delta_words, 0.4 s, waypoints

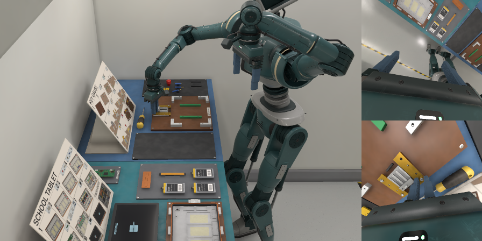R -134 1071 1803, 0 100 0, -49 1 -87, 12. L 202 588 1192, 0 100 0, -34 0 94, 110. Base. Camera 1109, 0 53 85, 100 0 0

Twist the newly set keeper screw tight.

R down 4 ccw 52 L right 0 B500500500
